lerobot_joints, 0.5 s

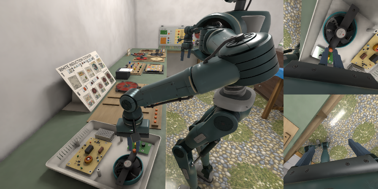R joints 113 66 -119 122 -86 79 -127, 378 -282 982, 0 0 -100, 0 -100 0, 110. L joints 87 122 -118 107 -98 60 -67, 149 578 842, 1 0 -100, 81 59 0, 16. Torso joints 425. Base. Camera -131 849 1275, 58 -66 -47, -75 -66 -1
{"right_j1.pos": 113.3, "right_j2.pos": 66.2, "right_j3.pos": -119.0, "right_j4.pos": 121.8, "right_j5.pos": -86.0, "right_j6.pos": 78.6, "right_j7.pos": -127.1, "right_grip.pos": 100, "left_j1.pos": 86.7, "left_j2.pos": 122.4, "left_j3.pos": -117.6, "left_j4.pos": 107.5, "left_j5.pos": -97.9, "left_j6.pos": 60.2, "left_j7.pos": -67.0, "left_grip.pos": 14, "t1.pos": 425.3, "forward.pos": 0.0, "left.pos": 0.0, "turn_left.pos": 0.0}

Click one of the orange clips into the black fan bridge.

{"right_j1.pos": 113.2, "right_j2.pos": 66.1, "right_j3.pos": -118.9, "right_j4.pos": 121.8, "right_j5.pos": -86.0, "right_j6.pos": 78.6, "right_j7.pos": -127.1, "right_grip.pos": 100, "left_j1.pos": 86.8, "left_j2.pos": 121.5, "left_j3.pos": -119.1, "left_j4.pos": 106.7, "left_j5.pos": -98.0, "left_j6.pos": 58.8, "left_j7.pos": -66.8, "left_grip.pos": 6, "t1.pos": 425.3, "forward.pos": 0.0, "left.pos": 0.0, "turn_left.pos": 0.0}
